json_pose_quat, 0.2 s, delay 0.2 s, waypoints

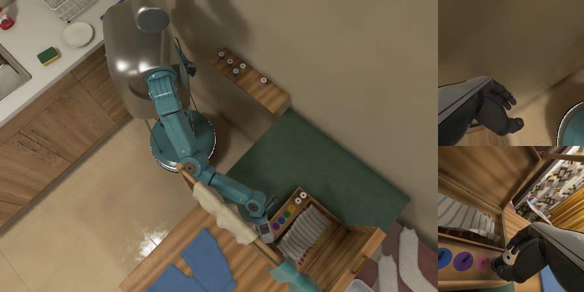R 305 -820 865, 0 -14 -99, 3 -99 14, 37, tips 15 20 124, 21 73 125, 4 72 125. L 163 293 513, -26 -21 -94, -72 -60 34, 30, tips 15 -24 124, 21 -69 125, 4 -69 125. Base. Camera 161 -876 2226, 4 35 -94, 97 -25 -6
{"right": {"position": [0.305, -0.820, 0.865], "rotation": [0.070, 0.997, 0.016, 0.000], "gripper": 0.037, "thumb": [0.015, 0.020, 0.124], "index": [0.021, 0.073, 0.125], "middle": [0.004, 0.072, 0.125]}, "left": {"position": [0.163, 0.293, 0.513], "rotation": [0.153, 0.892, -0.418, -0.076], "gripper": 0.030, "thumb": [0.015, -0.024, 0.124], "index": [0.021, -0.069, 0.125], "middle": [0.004, -0.069, 0.125]}, "base": [0.000, 0.000, 0.000]}

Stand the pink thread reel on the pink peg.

{"right": {"position": [0.305, -0.821, 0.891], "rotation": [0.072, 0.997, 0.019, 0.000], "thumb": [0.016, 0.020, 0.124], "index": [0.021, 0.071, 0.125]}, "base": [0.000, 0.001, 0.001]}
